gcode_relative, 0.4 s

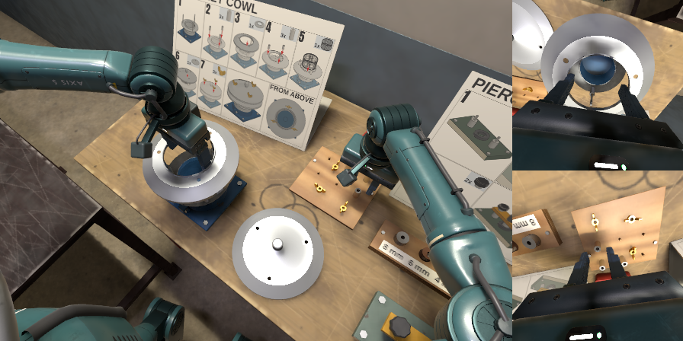R 565 -283 69, 1 0 -100, 26 97 0, 32. L 456 58 163, 0 0 -100, 25 97 0, 81. Base. Camera 205 -221 690, 43 23 -87, 38 -92 -5

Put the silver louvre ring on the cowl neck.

T2 G91 G1 X-0.8 Y-0.7 Z-6.1 A0.0 B0.0 C0.0 S86.8
